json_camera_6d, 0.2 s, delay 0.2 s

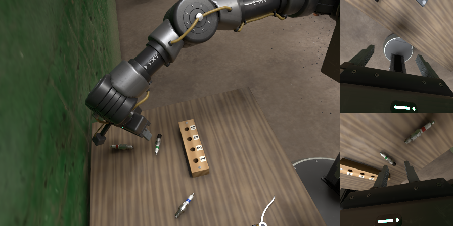R -86 59 824, 29 42 86, -83 -33 45, 42. L 349 145 479, 14 66 74, -50 -60 63, 110. Base. Camera 718, -14 -66 -74
{"right": {"position": [-0.086, 0.059, 0.824], "rotation": [-0.473, 0.844, -0.252, -0.831, -0.332, 0.447], "gripper": 0.042}, "left": {"position": [0.349, 0.145, 0.479], "rotation": [-0.856, 0.456, -0.244, -0.497, -0.598, 0.628], "gripper": 0.110}, "base": [0.000, 0.000, 0.000]}

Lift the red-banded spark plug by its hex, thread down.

{"right": {"position": [-0.108, 0.059, 0.828], "rotation": [-0.719, 0.655, -0.230, -0.644, -0.507, 0.573], "gripper": 0.042}, "left": {"position": [0.349, 0.145, 0.479], "rotation": [-0.856, 0.456, -0.243, -0.497, -0.598, 0.629], "gripper": 0.110}, "base": [0.000, 0.000, 0.000]}
